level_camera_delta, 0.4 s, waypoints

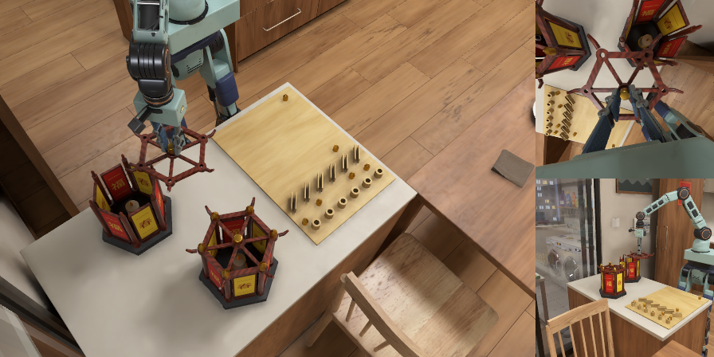R -198 905 645, 0 100 1, -97 0 24, 21. Base. Camera 1190, 4 85 52, 100 -4 0

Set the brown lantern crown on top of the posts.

R400510420499487500492 B500500500
